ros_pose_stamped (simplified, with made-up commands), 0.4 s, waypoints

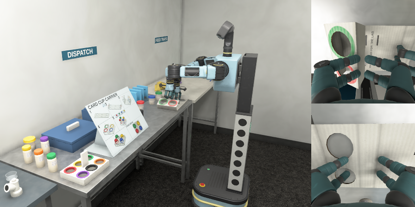R 462 -119 858, 0 -3 -100, 0 100 -3, 60, tips 19 -38 120, 19 38 120, -19 39 120, -19 -38 120. L 463 37 916, -1 -2 -100, -1 -100 2, 7, tips 19 10 109, 19 -13 111, -19 -13 111, -19 10 109. Base. Camera -180 1818 1530, 37 -87 -32, -92 -40 0
right_pose: {position: {x: 0.4622, y: -0.1187, z: 0.8580}, orientation: {x: 0.000, y: 1.000, z: -0.015, w: 0.002}}
right_gripper: {position: 0.0599}
right_thumb: {thumb_x: 0.0186, thumb_y: -0.0378, thumb_z: 0.1200}
right_index: {index_x: 0.0186, index_y: 0.0384, index_z: 0.1202}
right_middle: {middle_x: -0.0186, middle_y: 0.0387, middle_z: 0.1203}
right_ring: {ring_x: -0.0186, ring_y: -0.0383, ring_z: 0.1201}
left_pose: {position: {x: 0.4627, y: 0.0370, z: 0.9162}, orientation: {x: 1.000, y: -0.004, z: -0.003, w: 0.010}}
left_gripper: {position: 0.0072}
left_thumb: {thumb_x: 0.0186, thumb_y: 0.0104, thumb_z: 0.1092}
left_index: {index_x: 0.0186, index_y: -0.0130, index_z: 0.1108}
left_middle: {middle_x: -0.0186, middle_y: -0.0127, middle_z: 0.1109}
left_ring: {ring_x: -0.0186, ring_y: 0.0101, ring_z: 0.1088}
base: {forward: 0.0000, left: 0.0000, turn_left: 0.000}

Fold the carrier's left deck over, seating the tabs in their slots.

right_pose: {position: {x: 0.4619, y: -0.1200, z: 0.8515}, orientation: {x: 0.002, y: 1.000, z: -0.025, w: 0.001}}
right_gripper: {position: 0.0665}
right_index: {index_x: 0.0186, index_y: 0.0458, index_z: 0.1222}
right_middle: {middle_x: -0.0186, middle_y: 0.0383, middle_z: 0.1212}
right_ring: {ring_x: -0.0186, ring_y: -0.0386, ring_z: 0.1199}
left_pose: {position: {x: 0.4632, y: 0.0268, z: 0.8998}, orientation: {x: 0.999, y: -0.003, z: 0.000, w: -0.034}}
left_gripper: {position: 0.0057}
left_thumb: {thumb_x: 0.0186, thumb_y: 0.0107, thumb_z: 0.1095}
left_index: {index_x: 0.0186, index_y: -0.0117, index_z: 0.1094}
left_middle: {middle_x: -0.0186, middle_y: -0.0108, middle_z: 0.1089}
left_ring: {ring_x: -0.0186, ring_y: 0.0104, ring_z: 0.1090}
